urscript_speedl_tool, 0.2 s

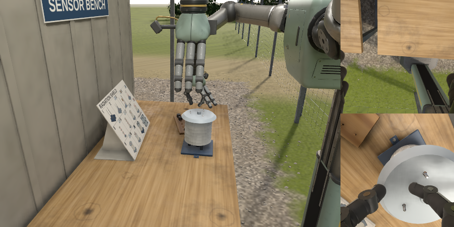R 120 442 1228, 2 100 -3, 79 -4 -62, 29, tips 0 -24 145, 23 96 135, 0 23 146, -23 97 134. L 51 164 642, 0 100 1, 16 -1 99, 126, tips 0 76 145, 23 -74 147, 0 -74 147, -23 -74 147. Base. Camera 660, 0 38 93, 100 0 0

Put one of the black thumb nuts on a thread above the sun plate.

speedl(in_tool([0.143, -0.183, 0.069, -0.02, 0.01, -0.42]), a=5) # right
rq_move(190) # right
set_thumb([0.000, 0.000, 0.000]) # right
set_index([0.000, 0.000, 0.000]) # right
set_middle([0.000, 0.000, 0.000]) # right
set_ring([0.000, 0.007, -0.007]) # right
speedl(in_tool([0.003, 0.007, -0.001, 0.00, 0.00, 0.00]), a=5) # left
rq_move(0) # left
set_thumb([0.000, 0.000, 0.000]) # left
set_index([0.000, 0.000, 0.000]) # left
set_middle([0.000, 0.000, 0.000]) # left
set_ring([0.000, 0.000, 0.000]) # left
set_base([0.000, 0.000, 0.00])
